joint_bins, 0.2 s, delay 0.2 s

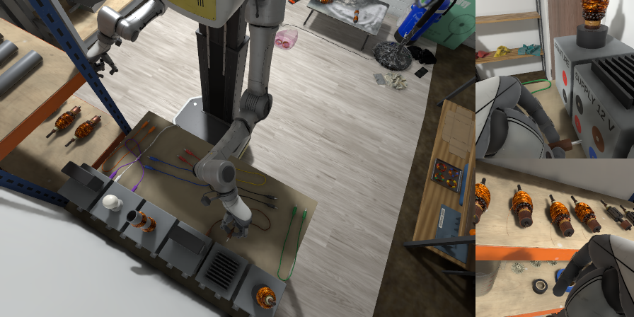R joints -34 11 -12 134 -12 -64 49, 328 -329 847, 12 17 -98, 82 -57 0, 13, tips 16 30 122, 18 72 124, 7 47 80, -11 44 71. L joints 14 15 -1 86 -26 -77 109, 642 481 877, 52 2 -85, 5 -100 0, 0, tips 18 -40 122, 19 -62 123, 7 -49 67, -11 -47 60. Torso joints 841. Base. Camera 739 484 1720, -38 -13 -92, -49 87 8

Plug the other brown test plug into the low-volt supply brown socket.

128 128 128 128 128 128 128 34 128 128 128 128 128 128 128 128 128 128 128 128 128 128 128 127 128 128 128 0 127 133 131 127 123 131 128 128 128 128 128 128 128 128 128 128
